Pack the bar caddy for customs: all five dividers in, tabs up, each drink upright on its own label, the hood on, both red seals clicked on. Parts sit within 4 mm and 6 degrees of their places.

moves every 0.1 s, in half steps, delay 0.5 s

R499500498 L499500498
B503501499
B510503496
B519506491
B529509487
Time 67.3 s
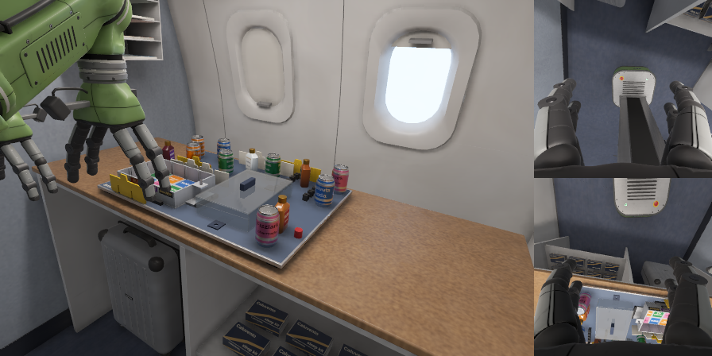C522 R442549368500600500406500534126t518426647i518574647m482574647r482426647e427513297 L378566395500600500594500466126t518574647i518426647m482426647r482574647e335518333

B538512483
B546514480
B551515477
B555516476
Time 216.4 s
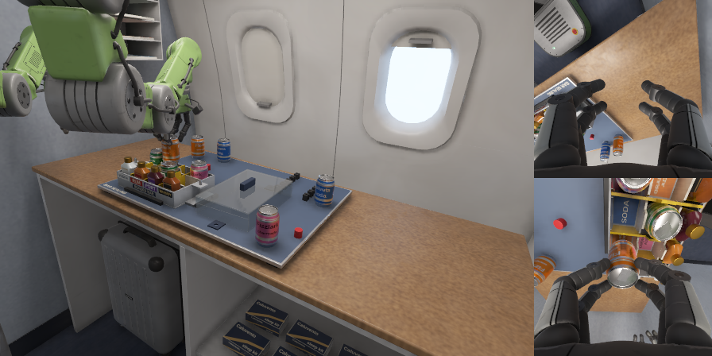C522 R428567490477597510459499409032t519476645i518523646m482525646r482475646e440529411 L342565508516598508455500589051t518533647i518467647m482468647r482533647e351530433

R502524496
R502516496
R500508497
hold
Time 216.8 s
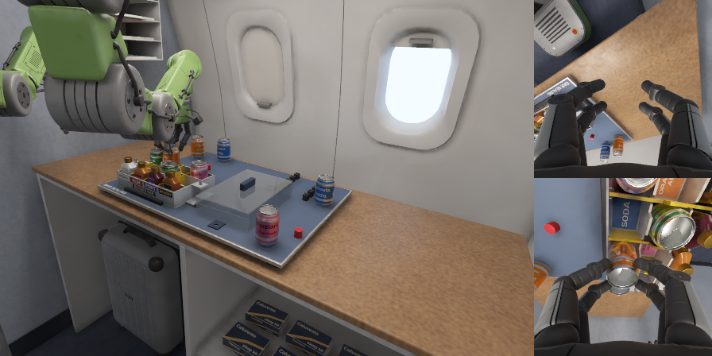C522 R428575490477597509459499409032t519476645i518523646m482525646r482475646e440533410 L342565508516598508455500589051t518533647i518467647m482468647r482533647e351530433

R500498497
hold
hold
R500500497t500507498i500488497m500488497r500513497
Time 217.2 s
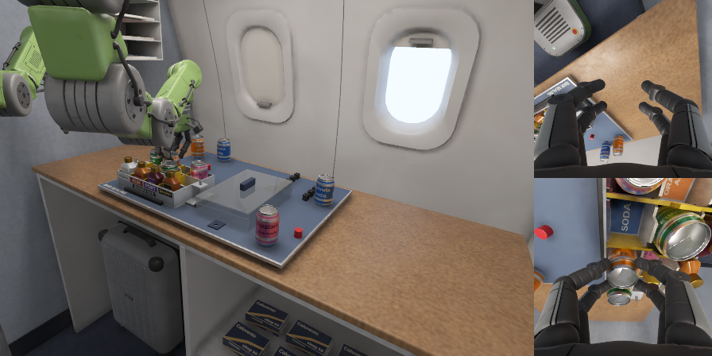C522 R428580490477597509459499409032t519476645i518523646m482525646r482475646e440535409 L342565508516598508455500589051t518533647i518467647m482468647r482533647e351530433

R500502497t501500500i500499500m500499500r500501500
Rt500499500i500501500m500501500r500499500
R502500496t500498500i500501500m500501500r500499500
R502492496t499498500i500502500m500502500r500499500
R500480497t500498500i500502500m500502500r500498500
R502468499t499491500i500510500m500509500r500491500
R503460497500502500500i500510500m500509500
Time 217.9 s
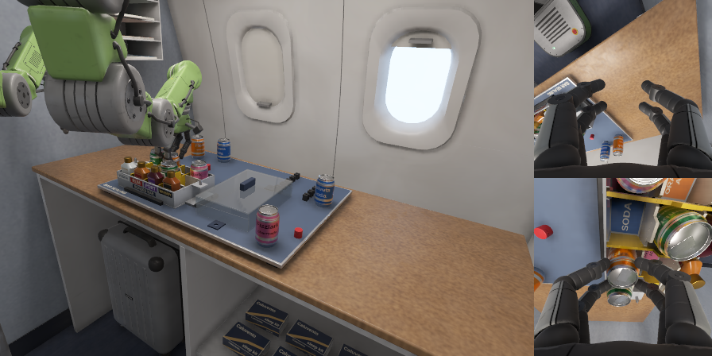C522 R427580491477597510459499409033t519475646i518524646m482526646r482474647e440536409 L342565508516598508455500589051t518533647i518467647m482468647r482533647e351530433

R513456494500506500500t500494501m500506500r500494500
R529458488499514498500t500498501i500503500
R557474480497530497500
R583490474496544495500
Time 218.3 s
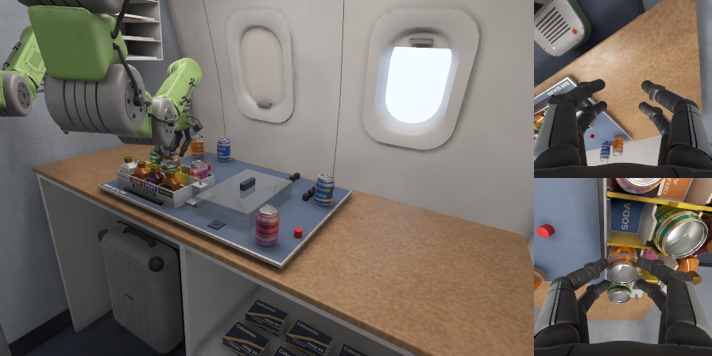C522 R428578491477597510459499409039t519472646i518527646m482529646r482471647e440535409 L342565508516598508455500589051t518533647i518467647m482468647r482533647e351530433

R599498471496552495500
R603500470496554495500
R603500470493556495500
R602500471493556495500
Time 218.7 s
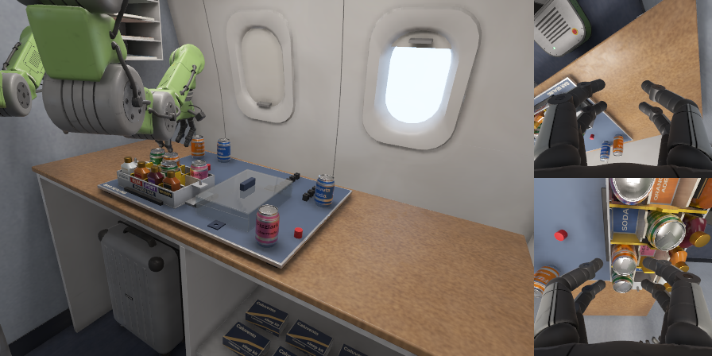C522 R432569489478597511451499413055t518465647i518536646m482536646r482464647e441532409 L342565508516598508455500589051t518533647i518467647m482468647r482533647e351530433

R603500470493556495500
R603500470495554497500
R603498470493556498500
R603498470493556498500
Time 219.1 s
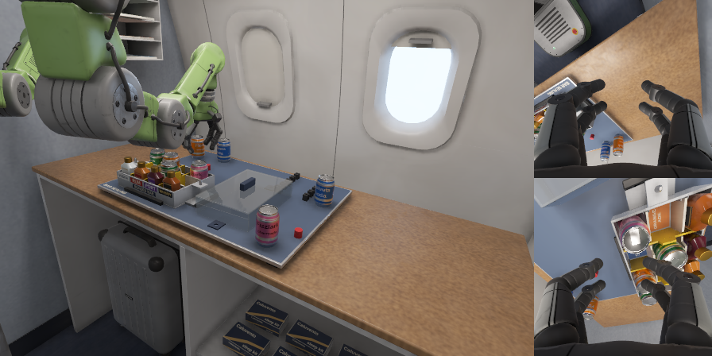C522 R454569484487598515422499438055t518465647i518536646m482536646r482464647e447534404 L343565508516598508455500589051t518533647i518467647m482468647r482533647e351530433

R604500472493556498500
R603500470493554498500
R603498470492554499500
R604498472493556501500
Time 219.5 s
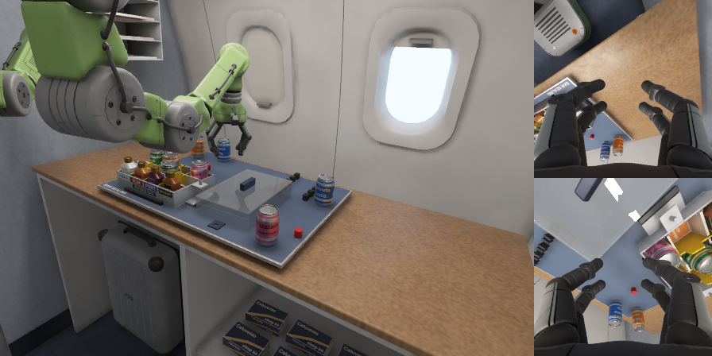C522 R476569478495599515403498476055t518465647i518536646m482536646r482464647e453535401 L342565508516598508455500589051t518533647i518467647m482468647r482533647e351530433

R604500472494556500500
R603500470494554500500
R603498470494554502500
R602498471495554504500
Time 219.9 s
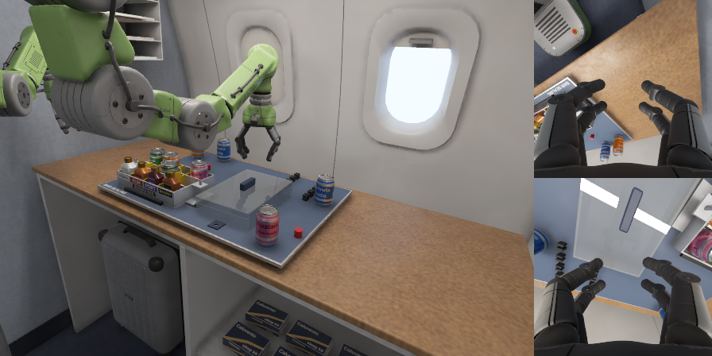C522 R499569471500600510402499518055t518465647i518536646m482536646r482464647e461534402 L343565508516598508455500589051t518533647i518467647m482468647r482533647e351530433

R591498475497550503500
R578498478496542501500
R563496481497532500500
R545496485500524500500
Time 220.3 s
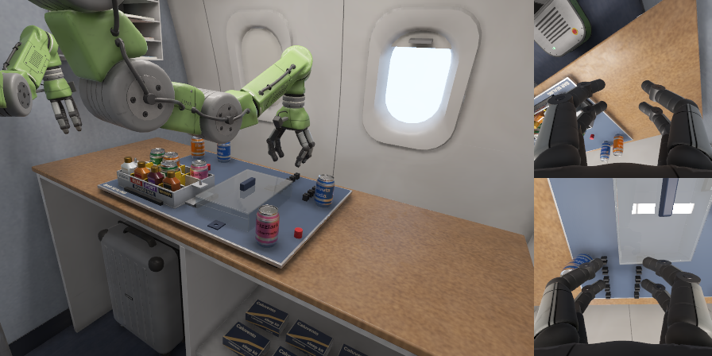C522 R522570465502600504417499556055t518465647i518536646m482536646r482464647e473530405 L343565508516598508455500589051t518533647i518467647m482468647r482533647e351530433

R523498491500514500500
R509498495500506500500
R503498497
hold
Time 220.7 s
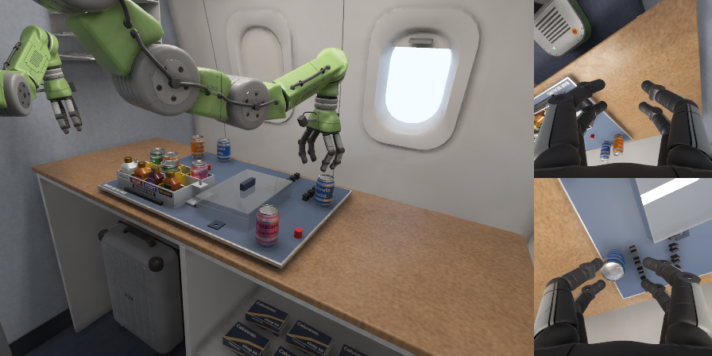C522 R541570460500600500442500581055t518465647i518536646m482536646r482464647e486523408 L343565508516598508455500589051t518533647i518467647m482468647r482533647e351530433

hold
hold
hold
R496498498
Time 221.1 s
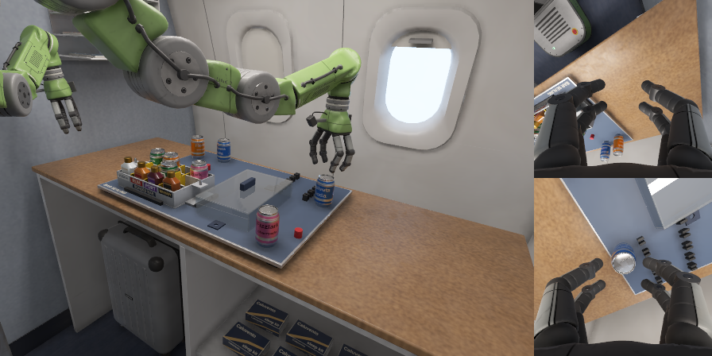C522 R546570459499600500450500587055t518465647i518536646m482536646r482464647e490519408 L343565508516598508455500589051t518533647i518467647m482468647r482533647e351530433

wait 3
R496510498t500505500i500495500m500495500r500505500
R494524500
R494534500500502497500t500505500r500505500
R497534500t500505500i500495500m500495500r500505500
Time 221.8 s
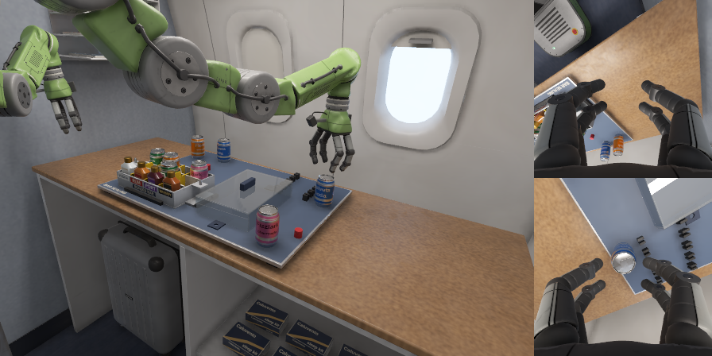C522 R546569459499600500450500586055t518465647i518536646m482536646r482464647e490519408 L343565508516598508455500589051t518533647i518467647m482468647r482533647e351530433

R496530498500500500500t500505500i500495500m500495500r500505500
R499522498t500506500r500505500
R499514498t500505500i500496500m500495500r500505500
Rt500500499i500496500m500500501r500501500
R497504497i500496500
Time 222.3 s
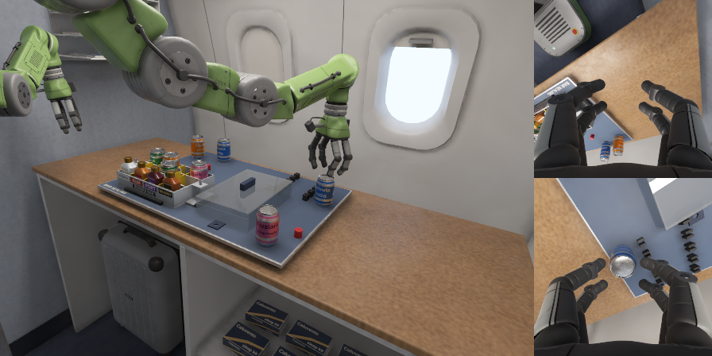C522 R546574459500600500450500587047t518469647i518532646m482532646r482468647e489522408 L343565508516598508455500589051t518533647i518467647m482468647r482533647e351530433

Rt500507498i500492498m500490497r500510497
R499500498t500515496i500483495m500480494r500520494
Rt500519494i500476491m500473490r500528490
hold
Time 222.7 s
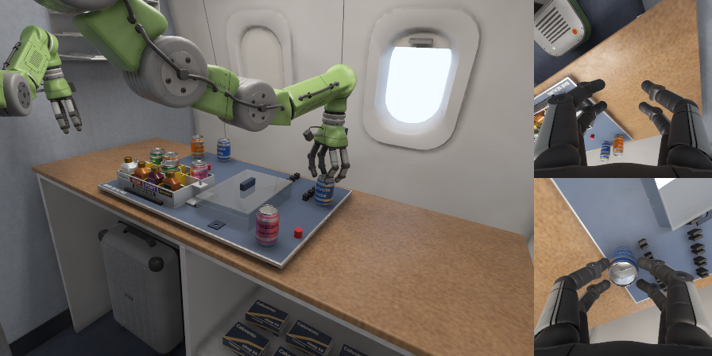C522 R546579459500600500450500587037t519475647i518527646m482528647r482472647e489523407 L343565508516598508455500589051t518533647i518467647m482468647r482533647e351530433

hold
hold
R499494498t499514495
R499474498
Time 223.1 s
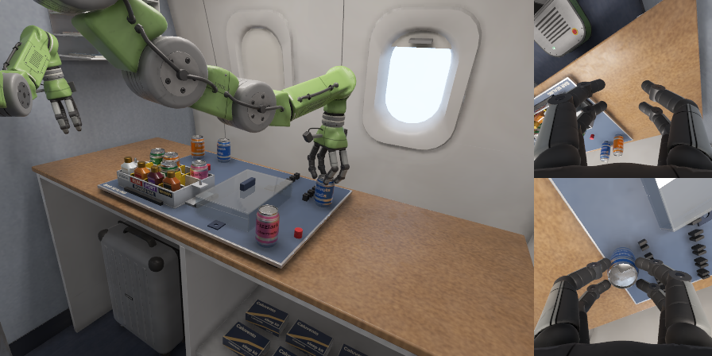C522 R546580459500600500450500587031t519477646i518524646m482528647r482473646e489524407 L343565508516598508455500589051t518533647i518467647m482468647r482533647e351530433

R497450497
R489426499500498500500
R476412502500496500500
R451412507500494500500
R428424511500492500500
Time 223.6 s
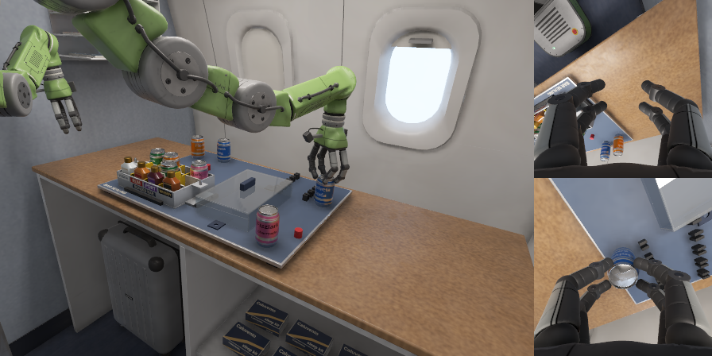C522 R546580459500600500450500587027t519479645i518523646m482527646r482474646e489524407 L343565508516598508455500589051t518533647i518467647m482468647r482533647e351530433

R409444517498490501500
R398462519498488501500
R391478520498486501500
R391488520498486501500
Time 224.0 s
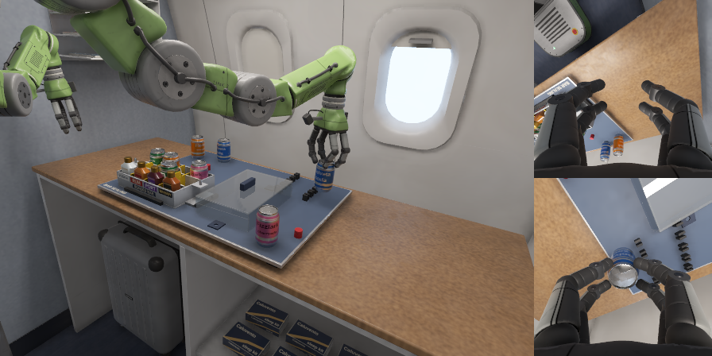C522 R543566460500600500449500586027t519479646i518523646m482527646r482474646e488520408 L343565508516598508455500589051t518533647i518467647m482468647r482533647e351530433

R391494520498486501500
R389498518498486501500
R389500518500486503500
R391500520500486503500
